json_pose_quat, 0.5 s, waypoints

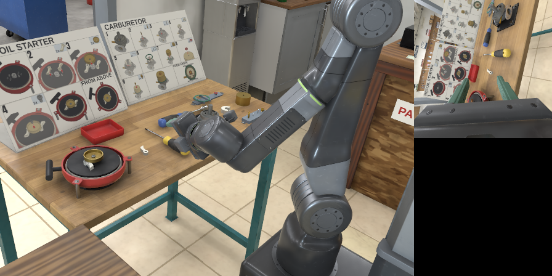R 426 105 145, 84 -32 -45, -54 -30 -79, 60. Base. Camera -216 750 669, 56 -66 -50, -73 -68 8
{"arm": {"position": [0.426, 0.105, 0.145], "rotation": [0.185, -0.640, 0.561, -0.492], "gripper": 0.060}, "base": [0.000, 0.000, 0.000]}

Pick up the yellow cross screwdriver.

{"arm": {"position": [0.452, 0.068, 0.140], "rotation": [0.279, -0.464, 0.783, -0.306]}}
